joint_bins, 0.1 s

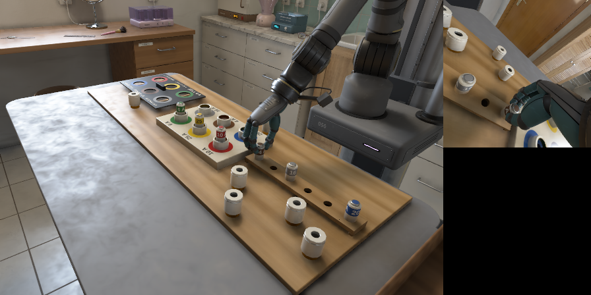R joints -20 13 -18 124 -40 11 55, 492 6 57, 0 0 -100, 97 -25 0, 15, tips 13 26 104, 20 54 105, 6 54 105. Torso joints 498. Base. Camera 938 408 408, -55 -66 -52, -78 62 4

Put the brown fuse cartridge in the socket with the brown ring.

131 126 131 127 131 131 124 1 128 128 128 128 128 128 128 128 128 128 128 128 128
